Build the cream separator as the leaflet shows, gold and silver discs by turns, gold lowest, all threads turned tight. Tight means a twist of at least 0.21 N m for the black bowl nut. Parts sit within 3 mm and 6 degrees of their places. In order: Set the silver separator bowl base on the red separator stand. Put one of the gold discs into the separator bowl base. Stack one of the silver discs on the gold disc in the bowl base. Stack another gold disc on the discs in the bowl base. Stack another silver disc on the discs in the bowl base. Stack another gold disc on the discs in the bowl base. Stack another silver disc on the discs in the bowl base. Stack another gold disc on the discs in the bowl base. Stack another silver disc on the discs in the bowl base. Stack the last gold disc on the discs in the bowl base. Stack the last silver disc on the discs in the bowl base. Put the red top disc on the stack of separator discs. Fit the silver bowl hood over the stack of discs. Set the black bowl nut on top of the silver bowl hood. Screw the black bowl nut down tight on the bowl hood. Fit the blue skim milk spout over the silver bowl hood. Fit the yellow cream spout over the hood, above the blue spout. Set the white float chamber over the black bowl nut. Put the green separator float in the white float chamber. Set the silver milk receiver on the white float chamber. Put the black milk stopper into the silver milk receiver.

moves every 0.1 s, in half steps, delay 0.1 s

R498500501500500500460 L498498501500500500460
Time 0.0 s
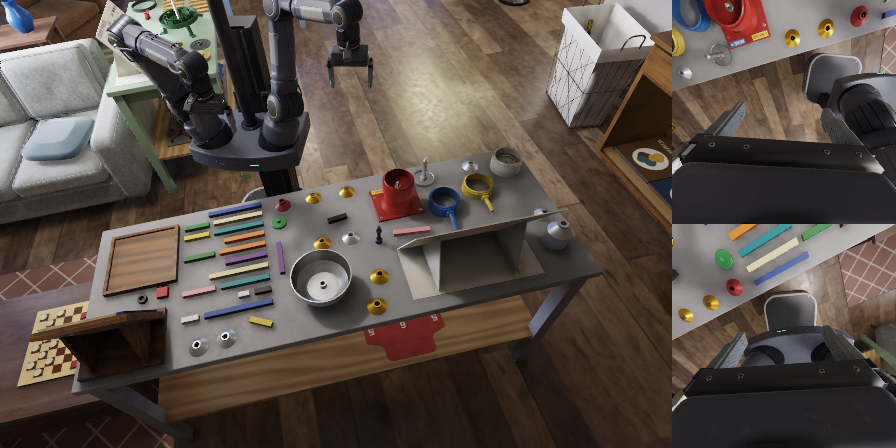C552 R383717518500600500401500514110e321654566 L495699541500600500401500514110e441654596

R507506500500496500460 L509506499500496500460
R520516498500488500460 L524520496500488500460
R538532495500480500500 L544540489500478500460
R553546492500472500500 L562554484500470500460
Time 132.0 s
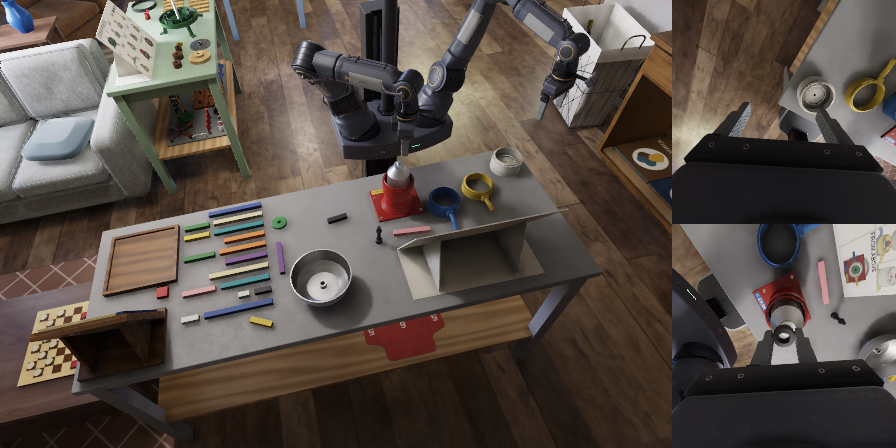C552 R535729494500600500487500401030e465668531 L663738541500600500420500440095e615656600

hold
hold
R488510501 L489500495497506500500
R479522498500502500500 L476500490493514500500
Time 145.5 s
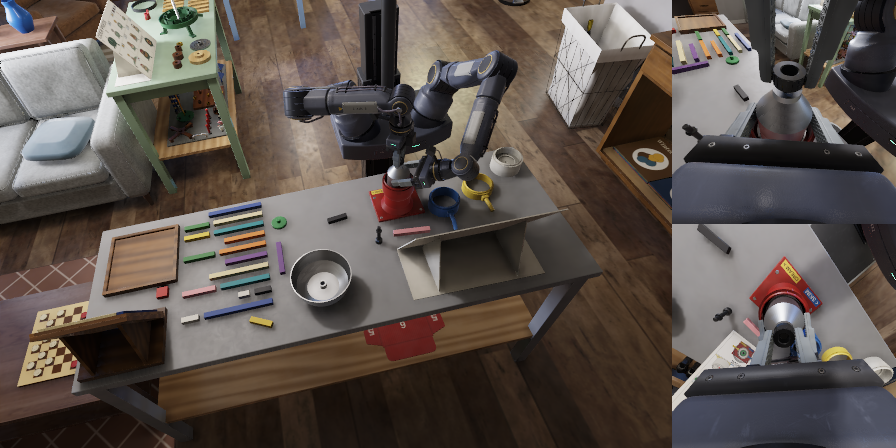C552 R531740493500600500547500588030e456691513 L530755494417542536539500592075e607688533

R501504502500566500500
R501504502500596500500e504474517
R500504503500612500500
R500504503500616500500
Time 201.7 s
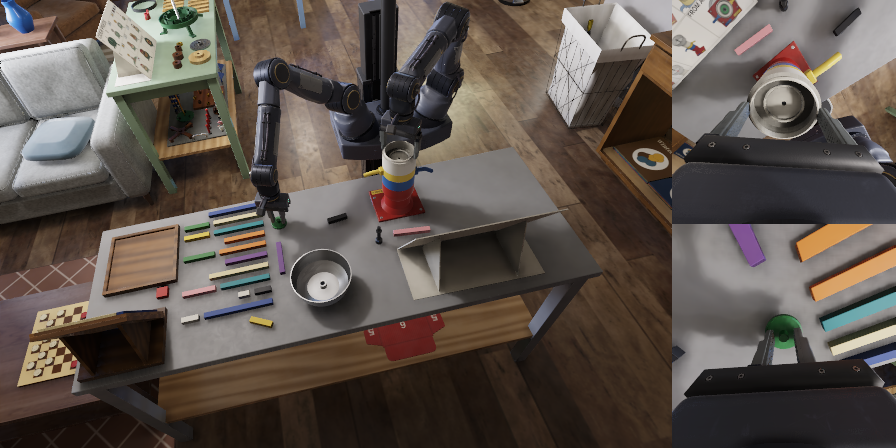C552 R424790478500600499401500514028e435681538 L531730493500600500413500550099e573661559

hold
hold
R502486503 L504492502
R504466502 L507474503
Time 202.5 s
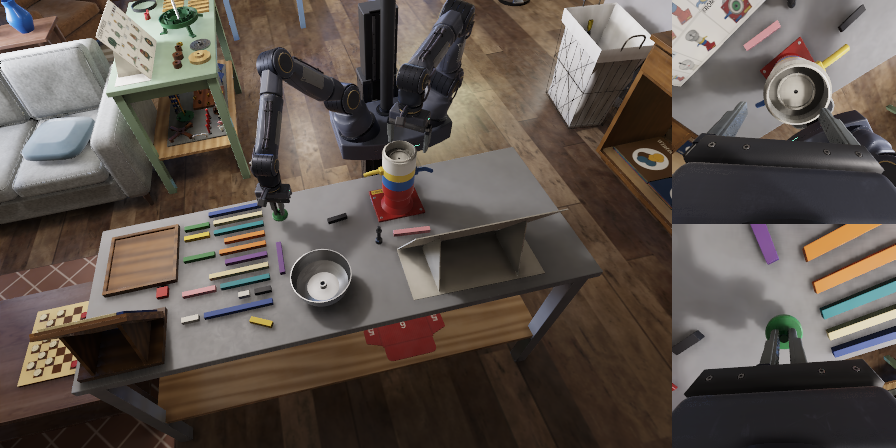C552 R428777478500600500401500511013e438675542 L540723494500600500413500550104e577660562

R578424514500482500500 L602496514e547484533
R586426515500482500500 L607502513
R589428516500482500500 L605512514
R589430516500480500500 L604526516
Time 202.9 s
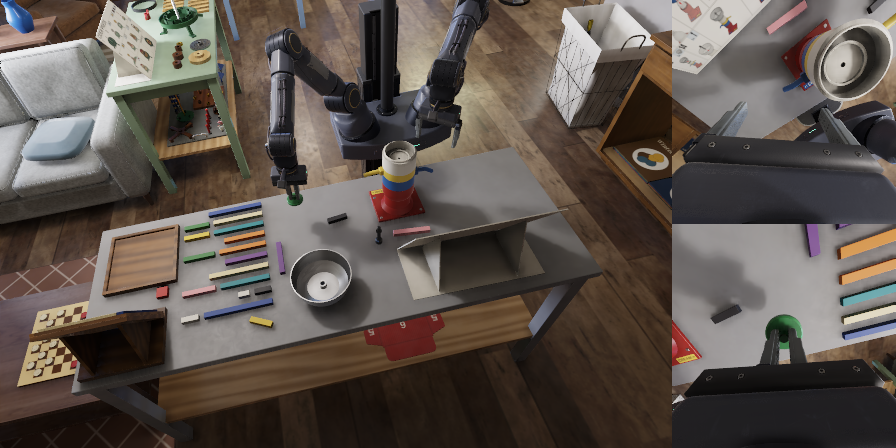C552 R445761481500600499400500499013e446666550 L562723496500600500413500550104e589656569

R588430514502480499500 L597542513
R588432514502480499500 L587556513
R588432514500480500500 L575570509
R589430516500480500500 L566582510
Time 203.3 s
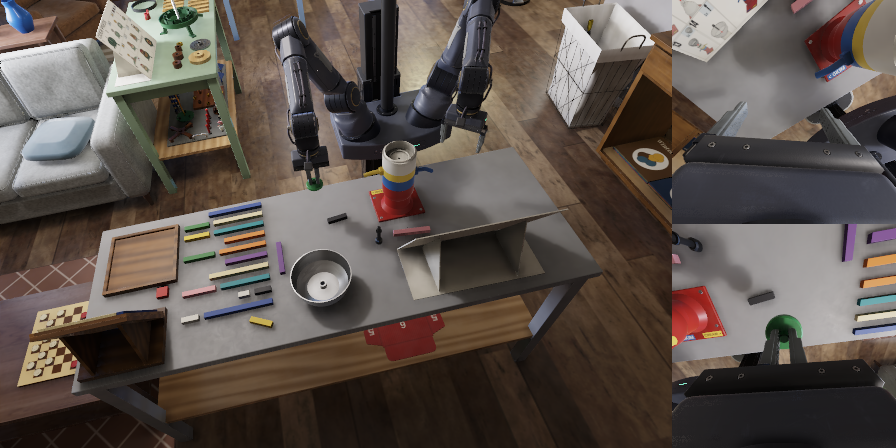C552 R464746483500600500401500483013e451661556 L581733499500600500413500550104e597656573

R586430515500480500500 L556586510
R588430514500480500500 L549586507
R589432516500480500500 L538576505
R591438515502482499500 L522556504
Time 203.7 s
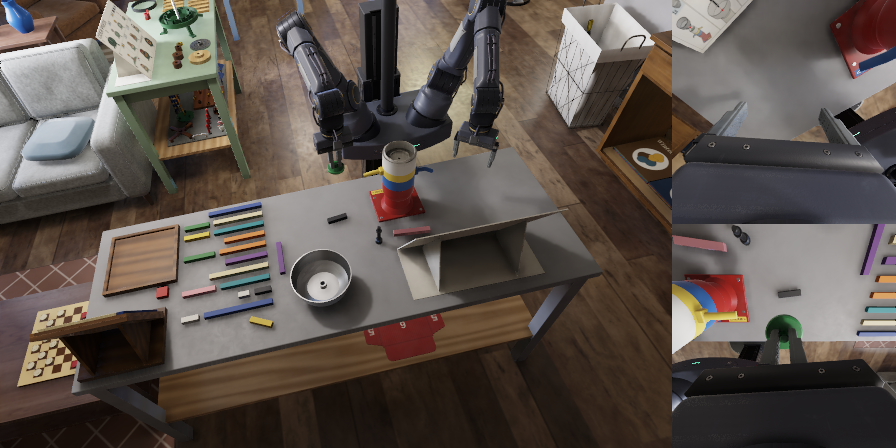C552 R482732486499600499405499469013e455659558 L593751500500600501413500550104e601657570

R597444517502480499500e506506474 L509534503
R600452518500480500500e509508464 L502514503
R600466518499480498500 L500502503
R607478518499480498500
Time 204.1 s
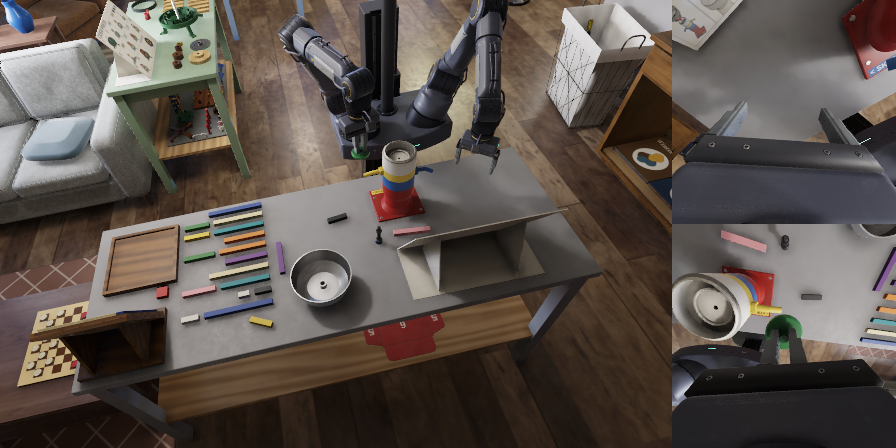C552 R503721489499600500410499456013e457659554 L595758500500600500413500550104e602659567

R607490518500480500500
R605500517500480500500
R586508515500484497500
R560516512500490497500
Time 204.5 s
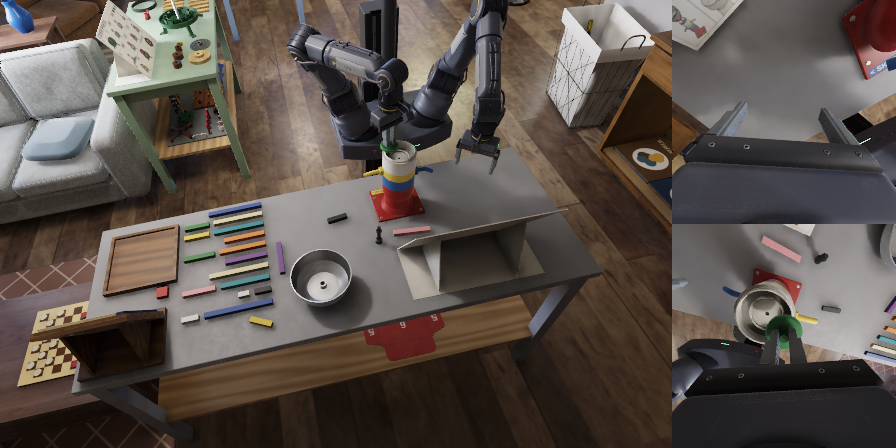C552 R525719492499600500418499443013e463661543 L595758500500600500413500550104e602659567

R532514507
R512508504500498500500
hold
hold
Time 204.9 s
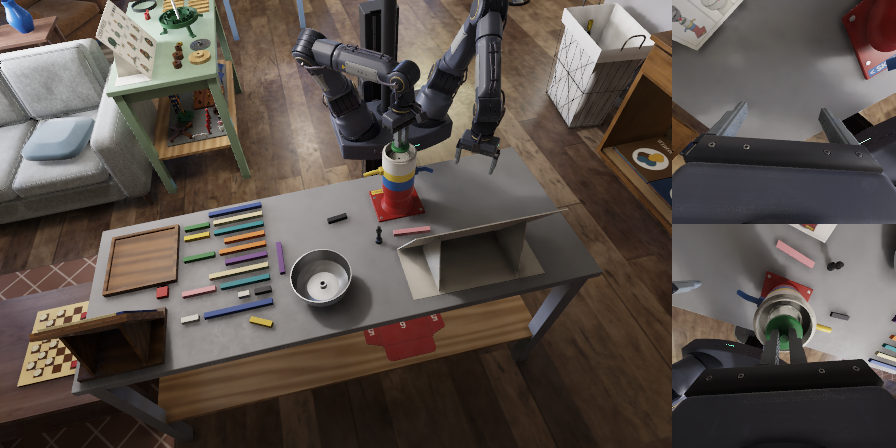C552 R532722493500600500420500440013e467663538 L595758500500600500413500550104e602659567

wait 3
R497500502 L498498501
L497498502
hold
hold
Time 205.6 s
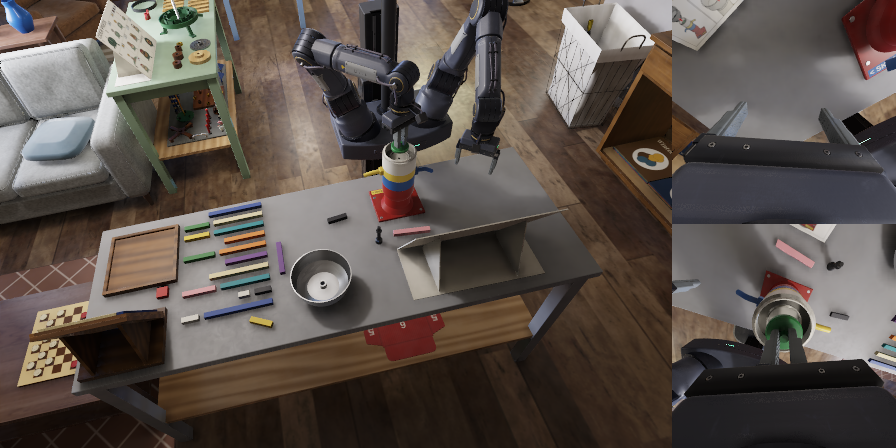C552 R531722493500600500420500440013e467663538 L595758500500600500413500550104e602659567

hold
R500518503
R499536506
R498544504
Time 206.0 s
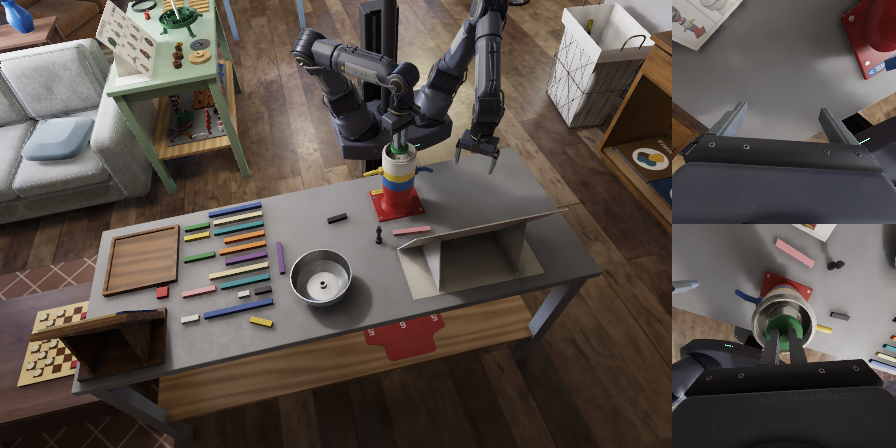C552 R531725493500600500420500440013e467663538 L595758500500600500413500550104e602659567

R500540503
R501534502
R501522502e498508490
R500510503e497506492
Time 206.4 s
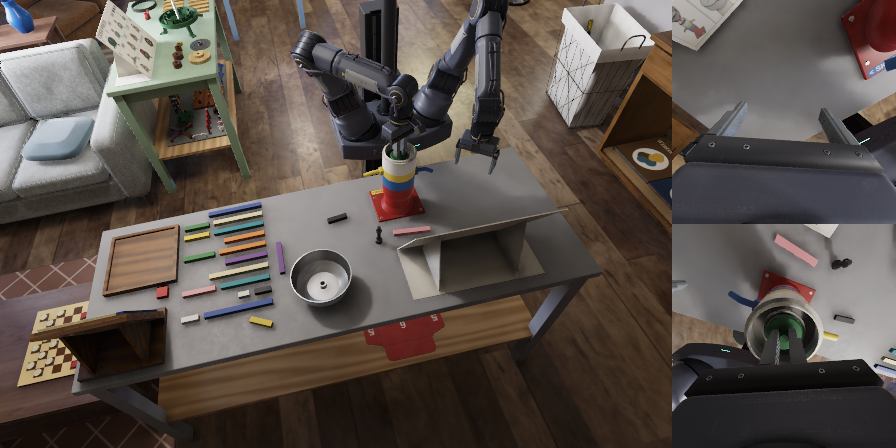C552 R531733493500600500420500440013e467664537 L595758500500600500413500550104e602659567

Re498504497
hold
hold
R500502503500500500515
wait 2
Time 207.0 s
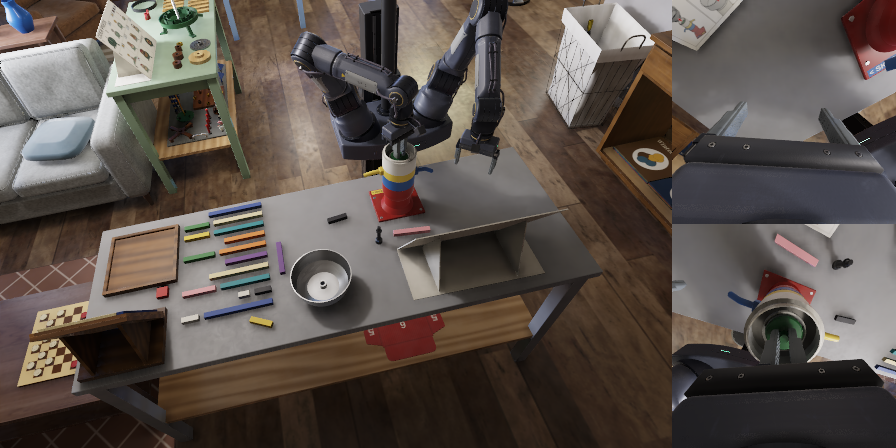C552 R531733493500600500420500440013e466664536 L595758500500600500413500550104e602659567

hold
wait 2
R498498501 L500496500500500500460
R498484501 L500480500500500500460
R496464501 L498460501500500500460
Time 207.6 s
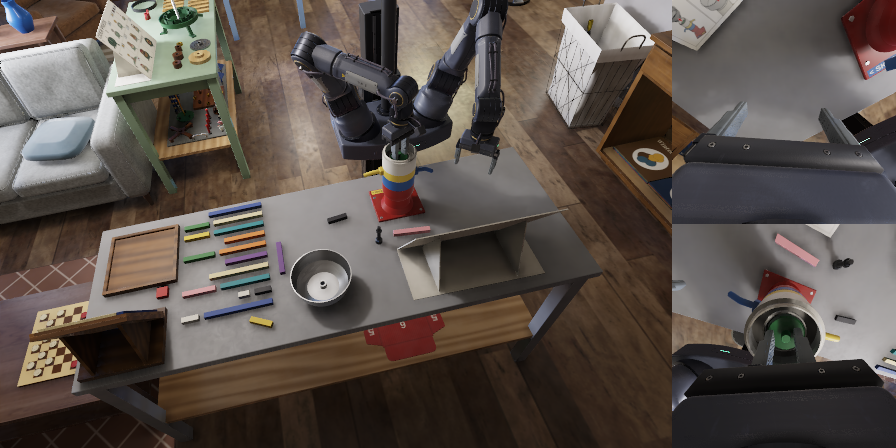C552 R531733494500600500420500440028e466664536 L595758500500600500413500550104e602659567

R482444498 L498434504498500501460
R462432495 L500414503498500501460
R439438489 L500402503500500500470
R424452485 L498398501
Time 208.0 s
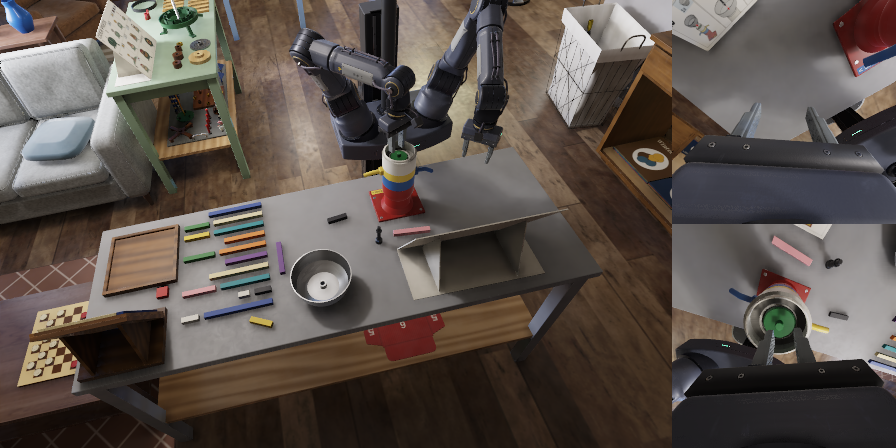C552 R527723493500600500420500441028e465663540 L595745500499600500413500550064e603657573

R415470483 L498400501
R418484484 L500406500
R443504488 L500428503
R469516495 L500452503
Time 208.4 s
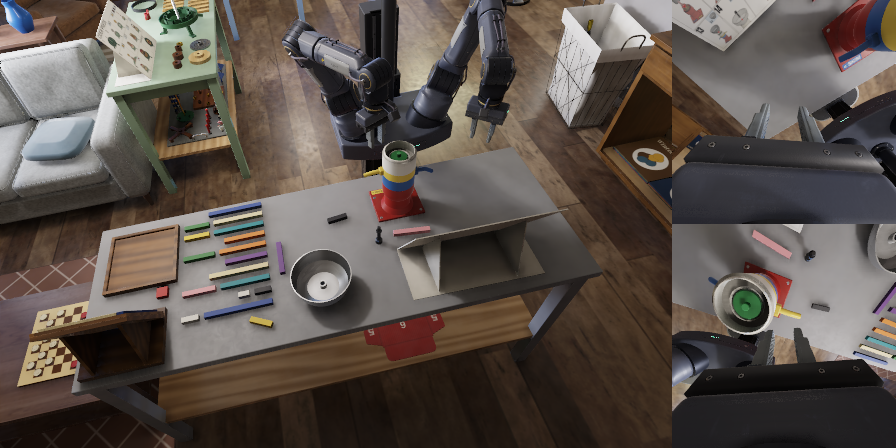C552 R510716489500600500420500440028e459661548 L594724500500600500413500550040e603655577

R490514500 L501476502
R497506502
hold
hold
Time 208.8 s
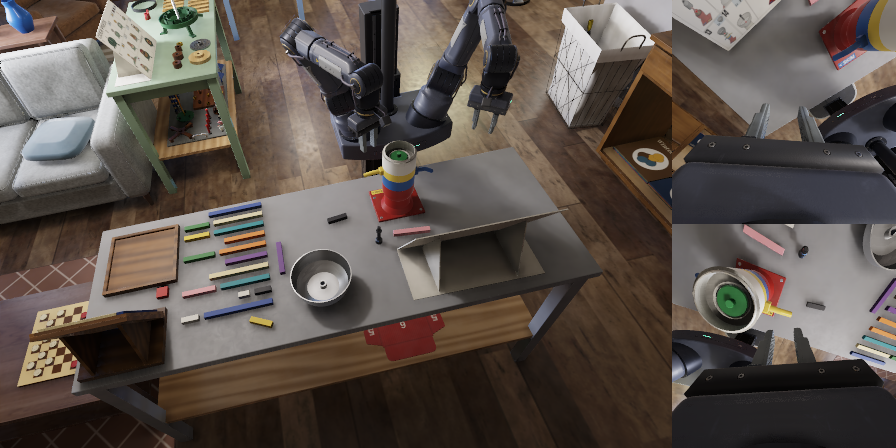C552 R506719488500600500420500440028e458660550 L594718500500600500413500550040e603655578

hold
B500494500
B500484500
B500472500
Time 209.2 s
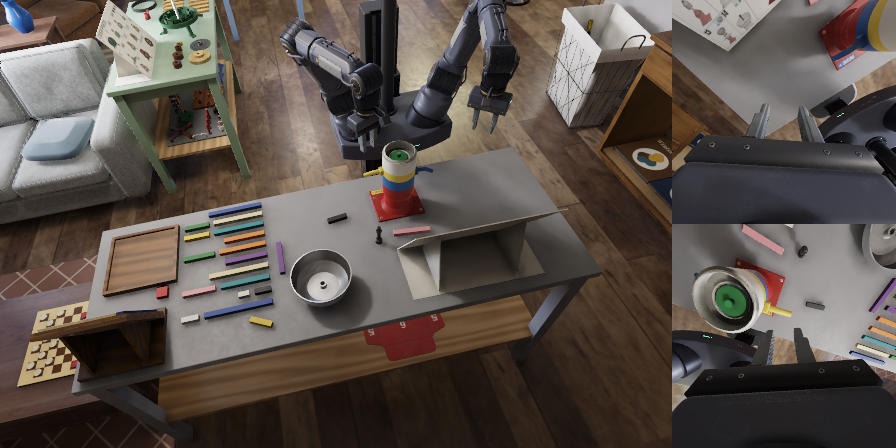C552 R506719488500600500420500440028e457660550 L594718500499600500413499550040e602655578

B499461499
B499451499
L494498502499500498500 B499444499
B500439500
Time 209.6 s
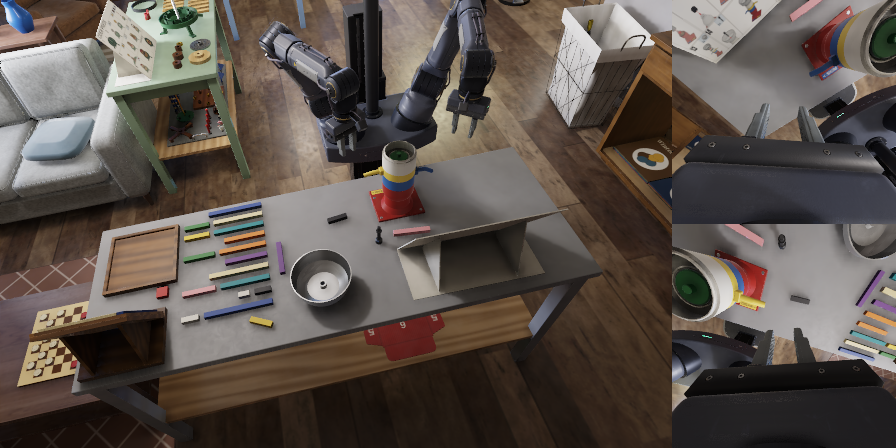C552 R487719485500600500420500441028e442660547 L575718496500600500413500550040e587655575

B499434499
B499432499
B499432499
B499434499
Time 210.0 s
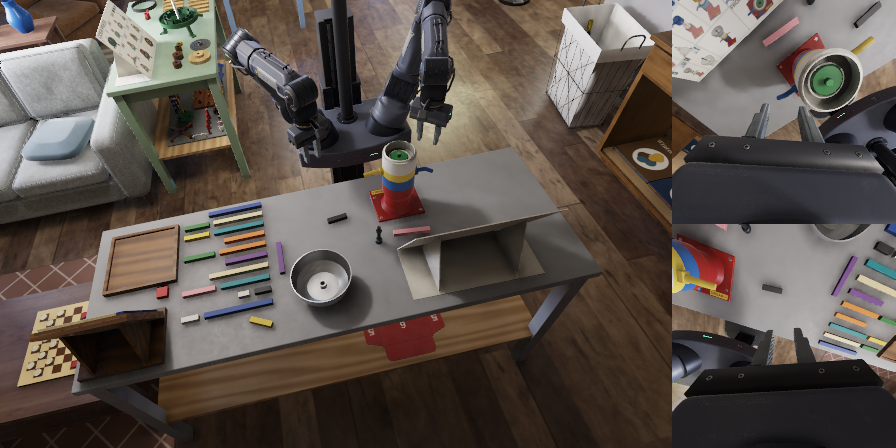C552 R460719479500600500419500441028e416660542 L548718491500600500413500550040e560655569

B499439499
B500446499
B500455500
B499465500
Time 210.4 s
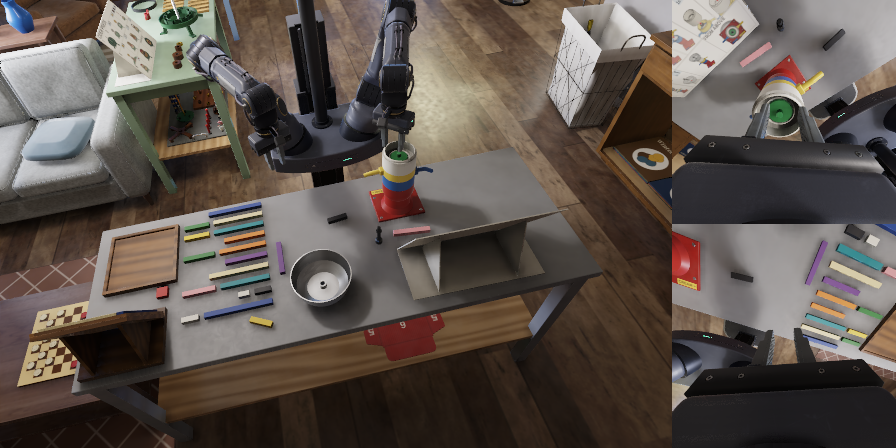C552 R435719474500600500419500441028e390660537 L522718485500600500414501550040e534655564

B499474500
B500487499
hold
hold
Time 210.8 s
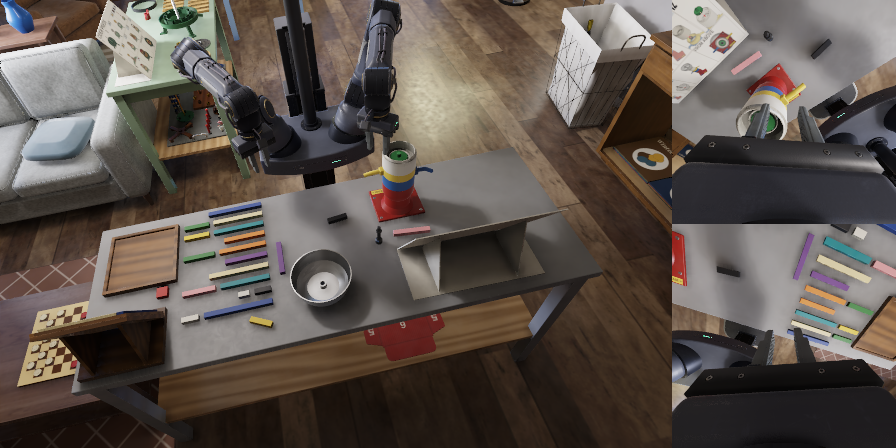C552 R426719473500600500419500441028e378660535 L513718484500600500414500550040e523655562

hold
hold
hold
hold
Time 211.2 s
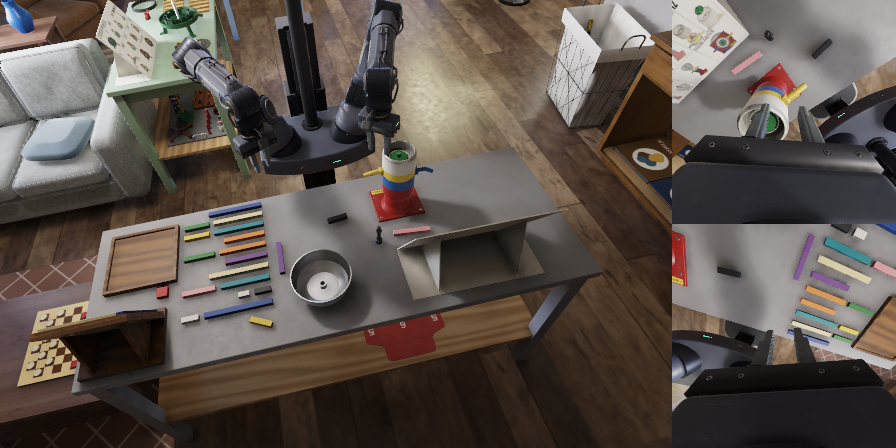C552 R426719473500600500419500441028e378660535 L514718484500600500414500550040e523655562

hold
L491508487498498501500
L478520469496496501500
L463534447492492503500
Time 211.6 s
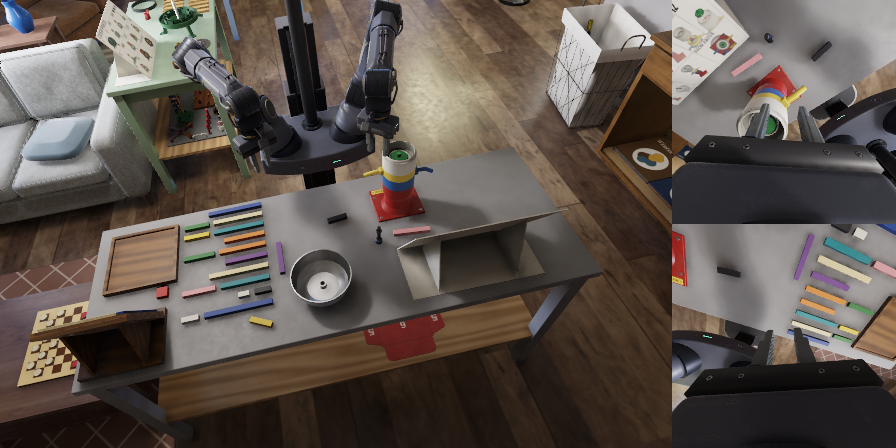C552 R426719473500600500419500441028e378660535 L513719482500600499413500549040e523655561

L453542433488490504500
L450548425488488504500
L448548422488488504500
L446550418488488504500
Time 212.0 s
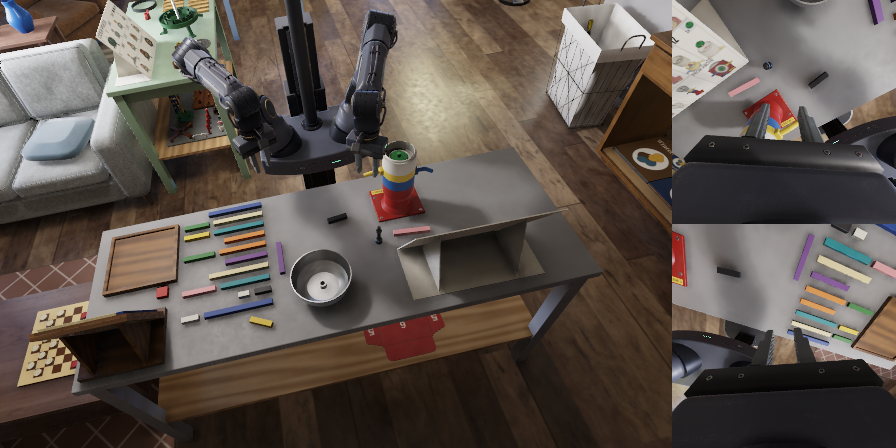C552 R426719473500600500419500441028e378660535 L503729467498600492410502543040e518658551

L446550418486488505500
L447550420486488505500
L447550417486488505500
L448550419486488505500
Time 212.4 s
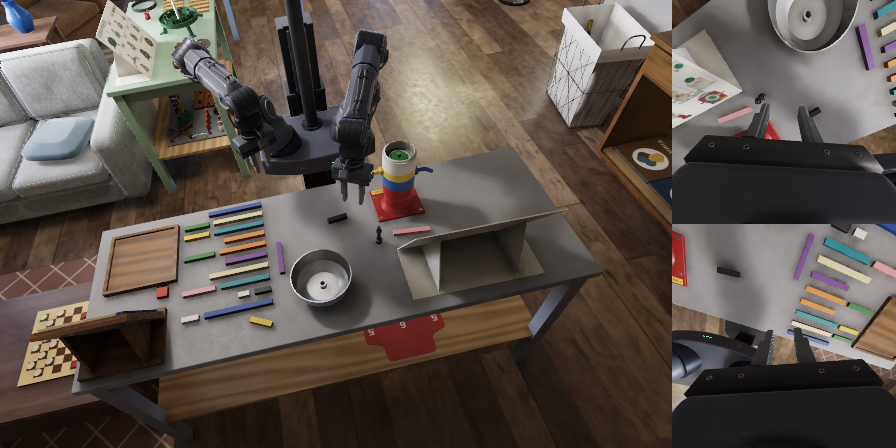C552 R426719473500600500419500441028e378660535 L492739450496599483406502534040e511665537

L447550417486488505500
L448548419488488504500
L448548419488488504500
L450548421486488505500
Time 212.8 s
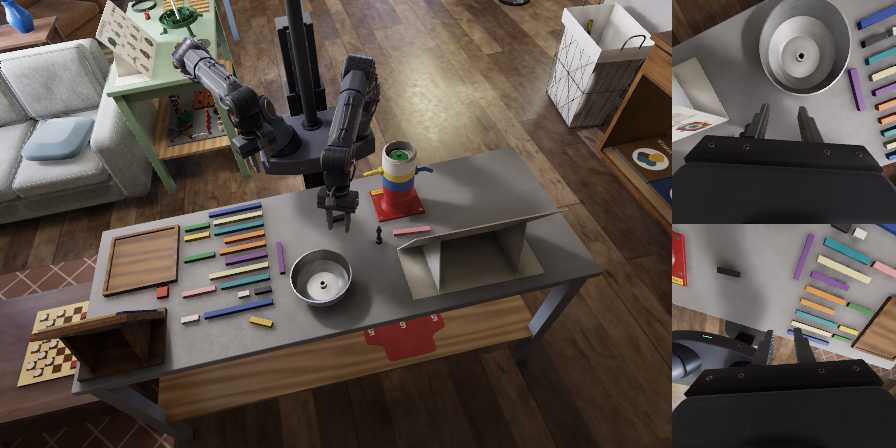C552 R426719473500600500419500441028e378660535 L480750432495597475403502526040e502676523

L450550421486488505500
L452550424488488504500
L458548432488490504500
L469542448491492504500
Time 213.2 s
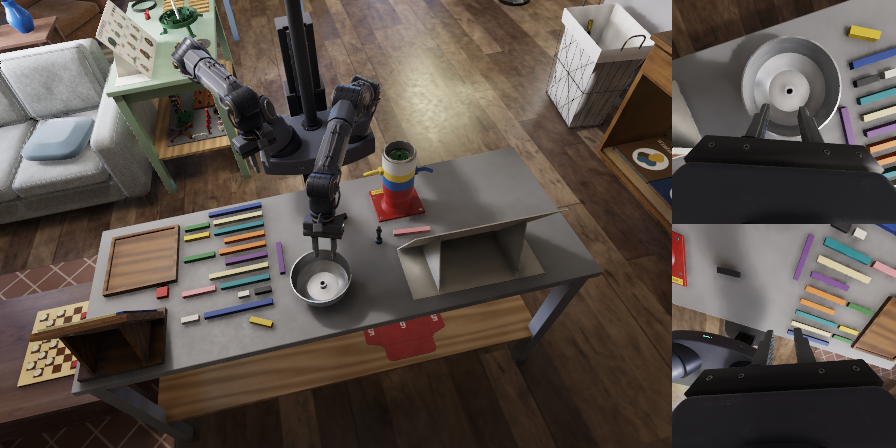C552 R426719473500600500419500441028e378660535 L469761416495594467402501517040e492692512

L483532468
L494516487496498501500
hold
hold
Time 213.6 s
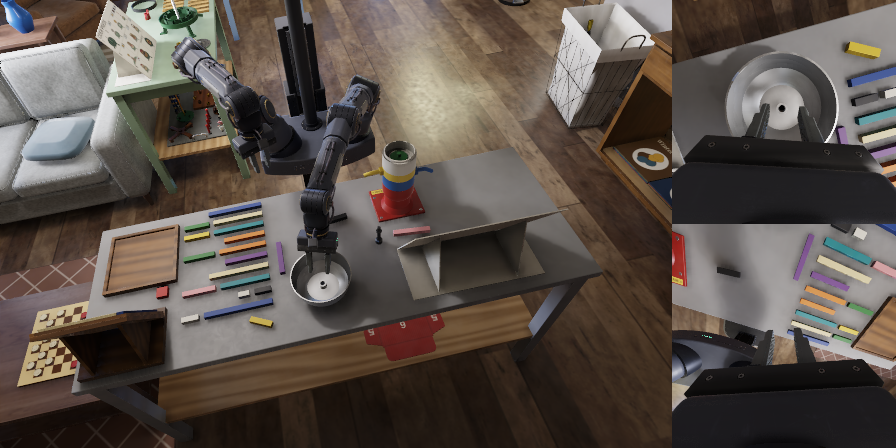C552 R426719473500600500419500441028e378660535 L465768409495593463401500514040e488705507

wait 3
L502498503
L505498504
hold
hold
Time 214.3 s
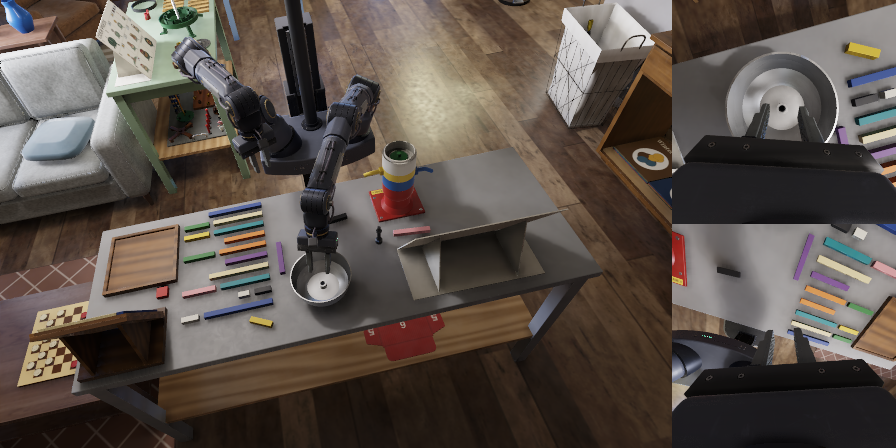C552 R426719473500600500419500441028e378660535 L465767409495593463401500514040e488704507

hold
L501512502
L501528502
L502548503
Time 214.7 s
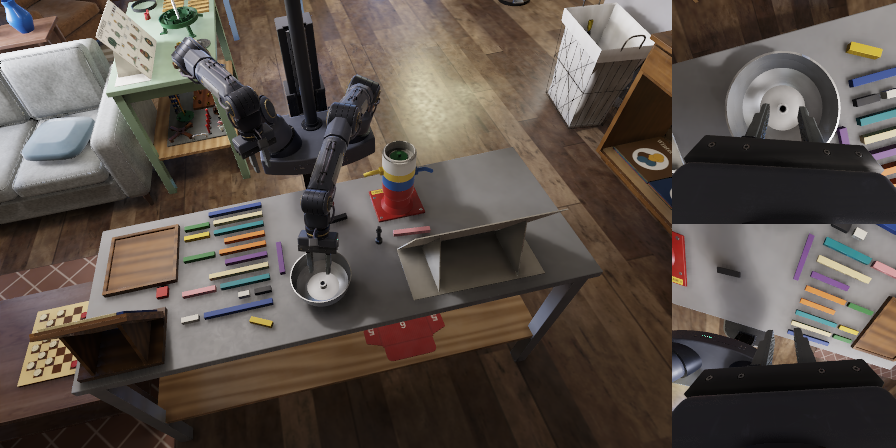C552 R426719473500600500419500441028e378660535 L466769409495593463401500514040e488704507

L502560503
L502566503
L501562502500500500500
L500550503
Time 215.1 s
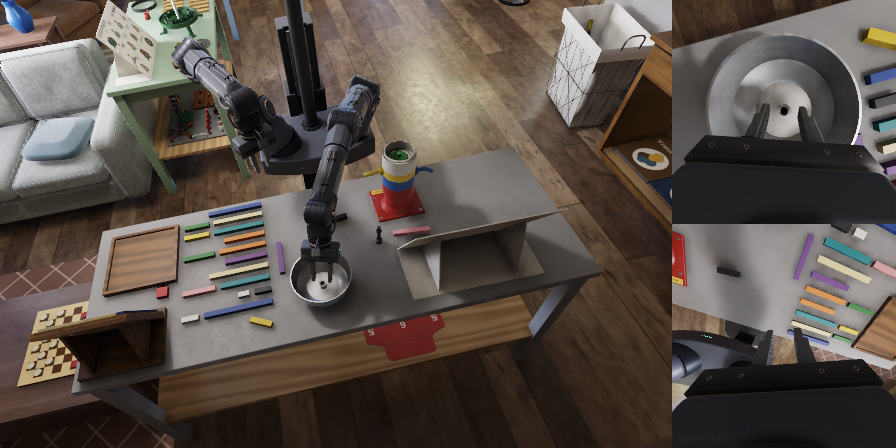C552 R426719473500600500419500441028e378660535 L466782409495593463401500514040e488708506

L501534502
L501518502
hold
hold
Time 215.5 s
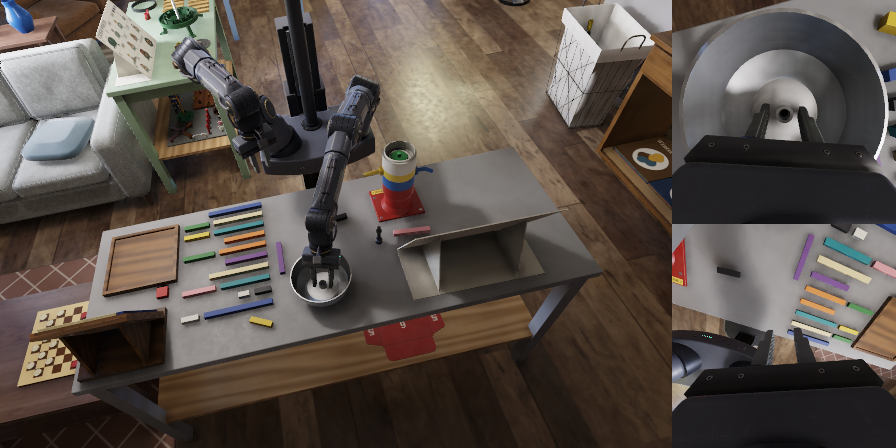C552 R426719473500600500419500441028e378660535 L466789409495593463401500514040e488712504

L502498503500500500460
hold
hold
hold
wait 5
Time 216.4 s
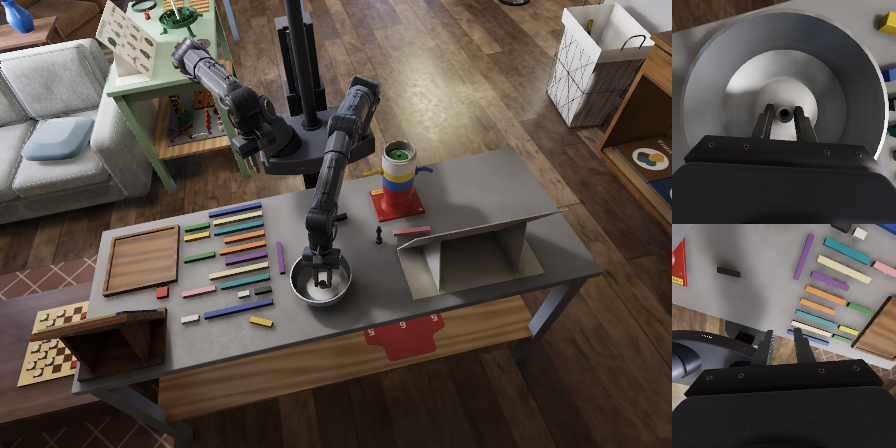C552 R426719473500600500419500441028e378660535 L466789409495593463401500514024e488712504

hold
L502494503
L502476503
L501452504
L508422511
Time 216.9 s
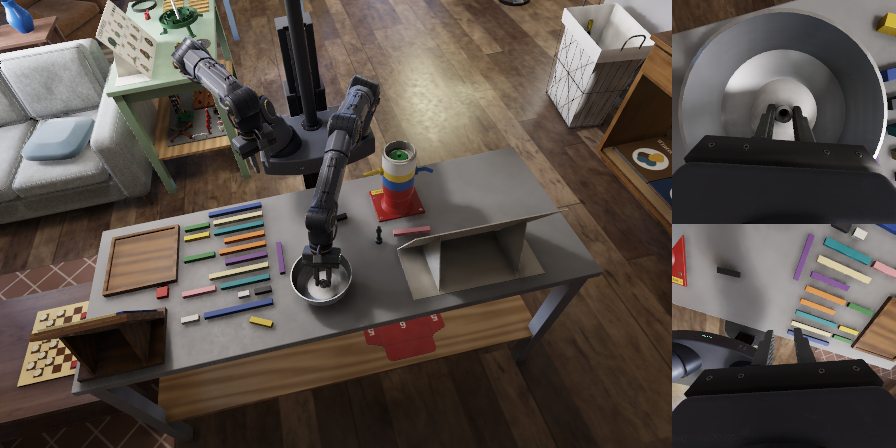C552 R426719473500600500419500441028e378660535 L466786409495593463401500514024e488712504

L517404525500498500500
L530398540500496500500
L541406555500494500500
L550418565500494500500
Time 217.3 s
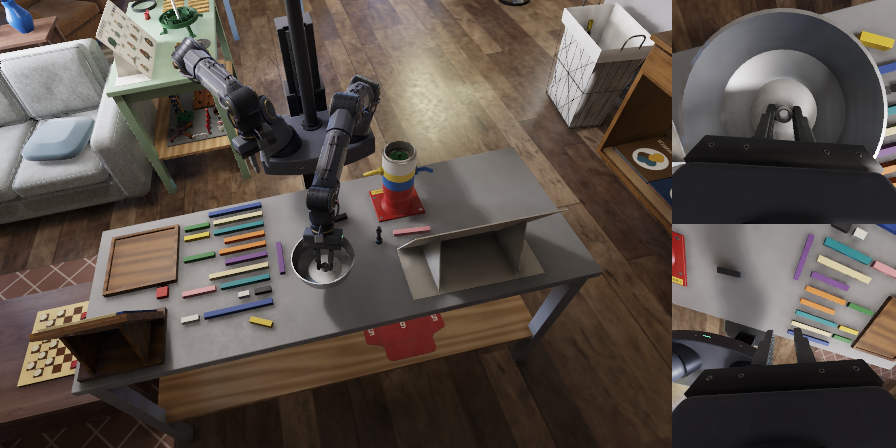C552 R426719473500600500419500441028e378660535 L470768415496593463401501512024e491697510

L554424570500494500500
L556430573500494500500
R504500502500500500503 L556430573500494500500
R519506499499494498500 L556432573500492500500
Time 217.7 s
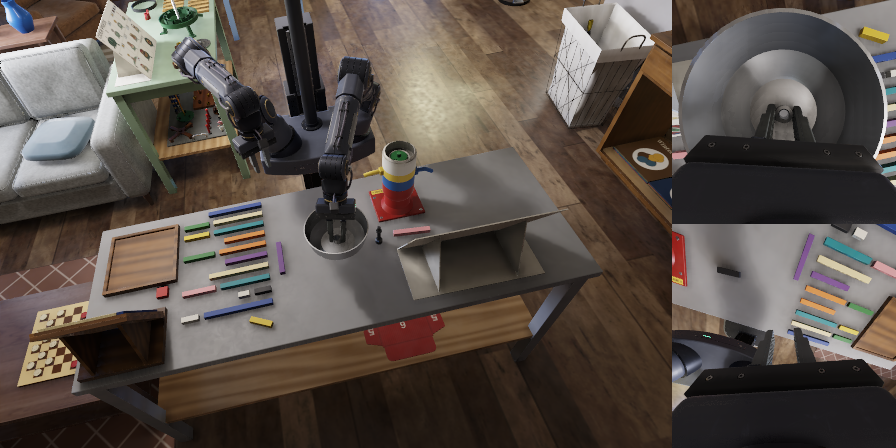C552 R426719473500600500419500441028e378660535 L481752429497592462400500508024e499676523

R539516493497486495500 L557432575501492502500
R564528487497478492500 L556434573503494500500
R583538483496472491500 L559432574502494499500
R598544480495468489500 L559430574500492500500
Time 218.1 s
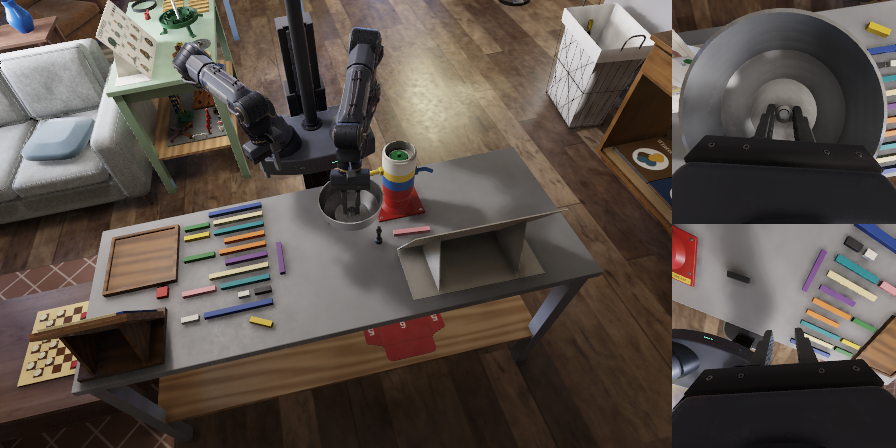C552 R436723470504600499427503432031e380662530 L493739444499593463400500503024e507663538

R600544479494466487500 L557432575500492500500
R598544480494466487500 L557434575500494500500
R598546480494466487500 L559438578502494499500
R598544480494466487500 L560448580502492499500
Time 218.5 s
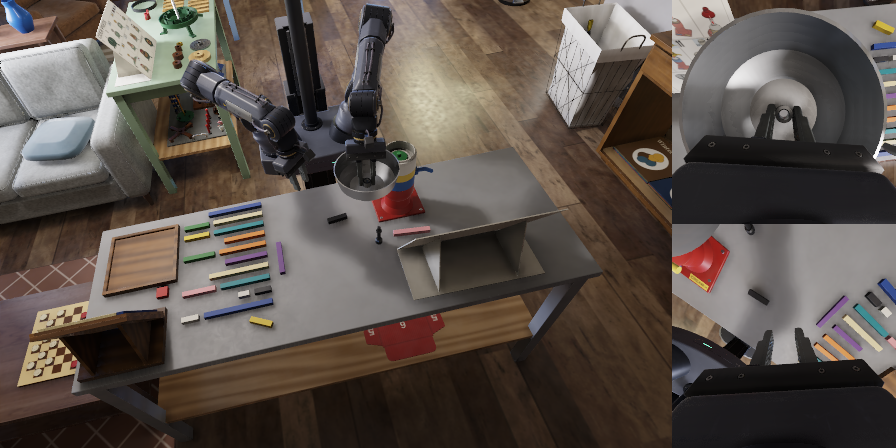C552 R457733465513599497446505416031e386668516 L505725460500593462400499498024e516656556

R600546479494466485500e544548433 L566456584500492500500
R600544479492466486500e549552437 L567470585500492500500
R600544479494466487500 L567480590500492500500
R599544482494466487500 L566492588502492499500
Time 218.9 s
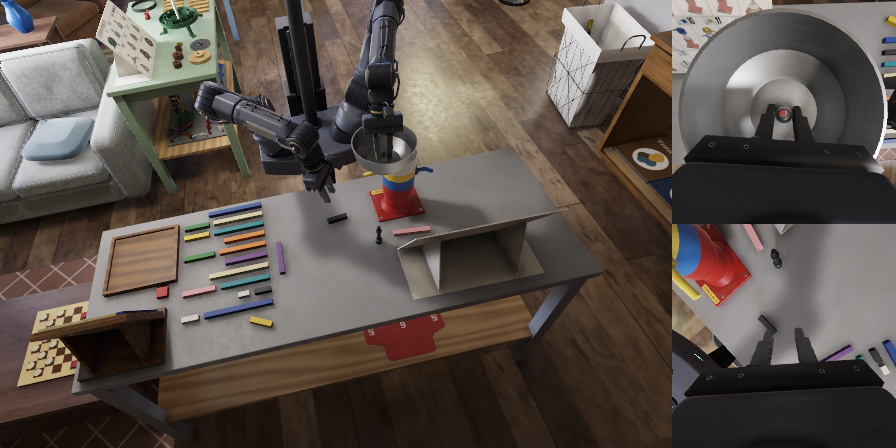C552 R478743460523597498469505405031e396677503 L519718477502593462400500493024e525653574

R597544481494466487500 L560500580502494499500
R596544480494466487500 L544510560
R596546480495466486500 L527514539500498500500
R587550481495470486500 L513510518
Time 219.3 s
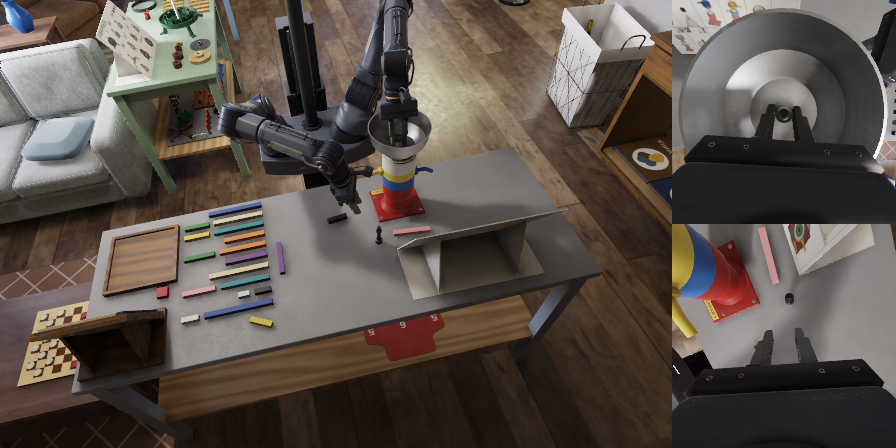C552 R499753456531595501494503400031e410689493 L531719492504593463401500489024e534656590

R575552485495474489500
R552550491495482493500
R524540496497490495500
R504522499
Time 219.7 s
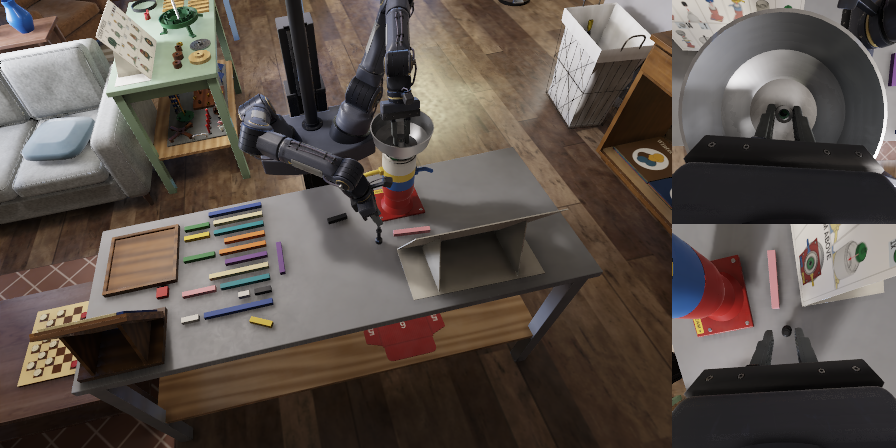C552 R513764453536593505511501401031e423701488 L532720493504593463401500489024e535656592

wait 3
R498498501
hold
L497496502
L494496502
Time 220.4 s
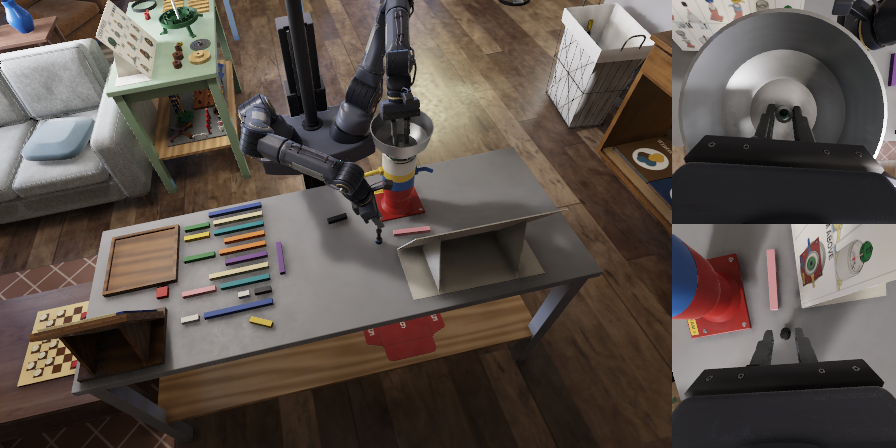C552 R513766453537593504512500401031e423703487 L532720493504593463401500489024e535656592

hold
hold
hold
R498516501 L497508502499498498500
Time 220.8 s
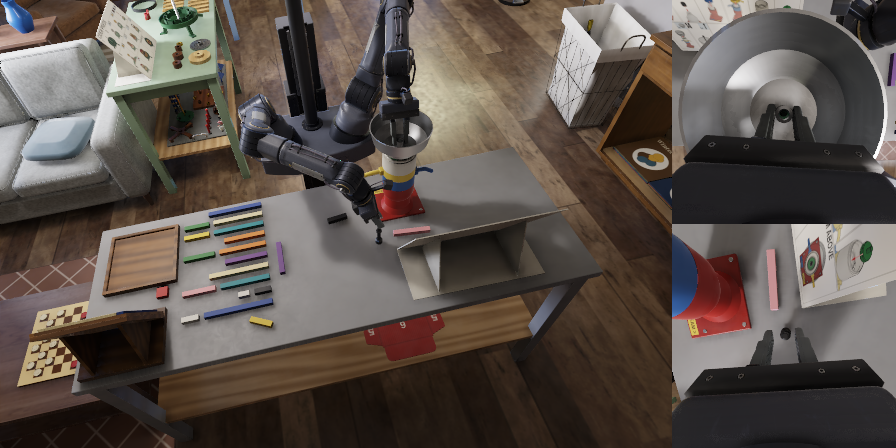C552 R513766453537593504512500401031e423703487 L531720493504593463401500489024e535656592

R497536500e500524490 L498520504
R497546500e499528488 L498522504
R497540500e500524490 L500518503
R497524502 L498508501
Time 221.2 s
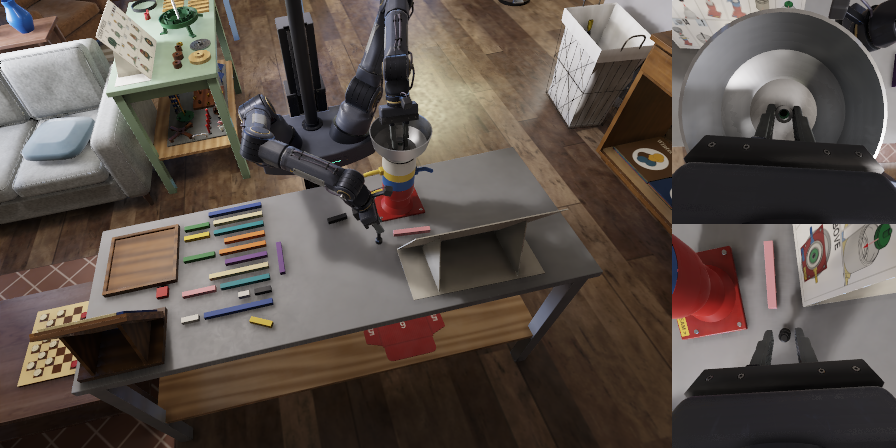C552 R513773452537593504512500401031e423706486 L531724493505593463401500488024e534656592

L497502502
hold
hold
hold
R498498501500500500469 L497502502500500500516
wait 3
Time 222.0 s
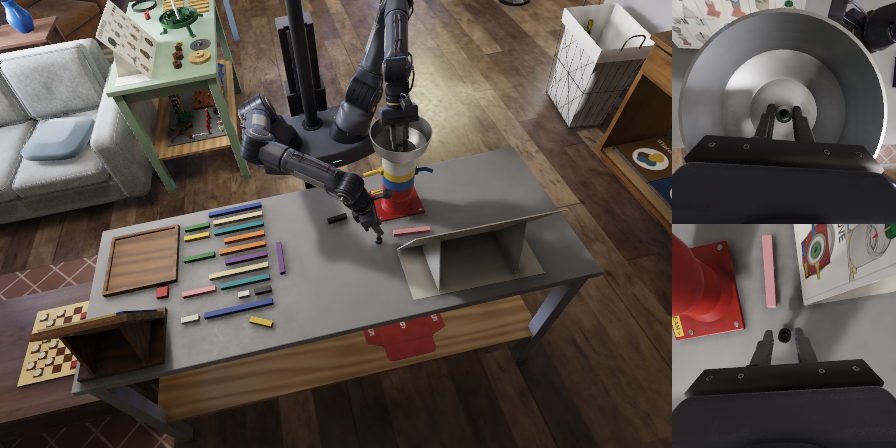C552 R513775452537593504512500401031e423707485 L531725493505592462401500488024e534656592

hold
hold
R498494501 L498494501
R498478501 L498478501
